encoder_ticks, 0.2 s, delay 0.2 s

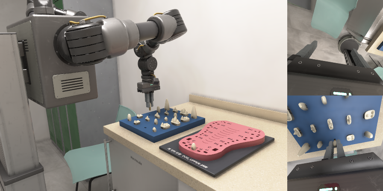R joints 100 0 -113 90 -68 9 94, 503 -15 87, 0 0 -100, -100 6 0, 11. L joints -23 130 19 118 -63 27 140, 414 458 268, 0 0 -100, 0 -100 0, 110. Torso joints 812. Base. Camera -233 -853 400, 62 75 -23, 76 -65 -5
3183,2045,767,3073,1279,2156,3118,11,1790,3530,2264,3392,1330,2360,3636,110,812,0,0,2048

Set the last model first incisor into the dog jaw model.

3226,2193,785,3287,1261,2125,3170,0,1789,3529,2264,3392,1330,2359,3636,110,812,0,0,2048
